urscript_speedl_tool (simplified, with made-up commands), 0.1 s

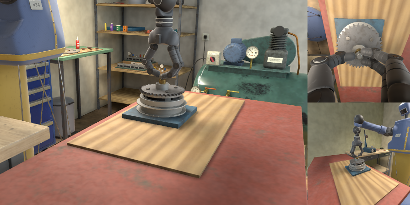R 36 222 1058, 0 100 0, 89 0 -46, 13, tips 0 -21 159, 15 14 161, -15 15 160. Camera 374, 1 29 96, 100 -3 0

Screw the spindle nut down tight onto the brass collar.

speedl(in_tool([-0.005, 0.006, -0.001, 0.00, 0.00, -1.30]), a=5)
rq_move(221)
set_thumb([0.000, -0.025, 0.000])
set_index([0.000, 0.019, 0.002])
set_middle([0.000, 0.018, 0.000])
